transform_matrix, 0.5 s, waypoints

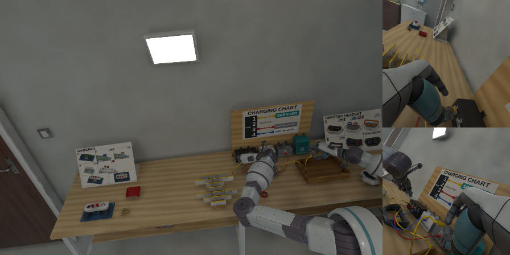R 820 -31 966, 44 48 -76, 59 49 65, 0, tips 24 45 133, 28 68 136, 9 56 79. L 941 396 921, 78 4 -62, 9 -99 6, 16, tips 21 -33 153, 23 -83 155, 9 -55 93. Base. Camera -423 731 2186, 82 0 -57, -8 -99 -12
right matrix: -0.680 0.589 0.436 0.820 0.729 0.486 0.482 -0.031 0.072 0.646 -0.760 0.966; gripper: 0.000; thumb: 0.024 0.045 0.133; index: 0.028 0.068 0.136; middle: 0.009 0.056 0.079
left matrix: 0.614 0.093 0.784 0.941 0.105 -0.994 0.036 0.396 0.782 0.060 -0.620 0.921; gripper: 0.016; thumb: 0.021 -0.033 0.153; index: 0.023 -0.083 0.155; middle: 0.009 -0.055 0.093
base: 0.000 0.000 0.000

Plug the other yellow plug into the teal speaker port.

right matrix: -0.678 0.591 0.438 0.818 0.731 0.478 0.486 0.032 0.078 0.650 -0.756 0.967; thumb: 0.024 0.050 0.131; index: 0.029 0.063 0.133; middle: 0.009 0.056 0.078
left matrix: 0.704 -0.132 0.698 0.889 0.119 -0.947 -0.298 0.319 0.701 0.293 -0.651 0.950
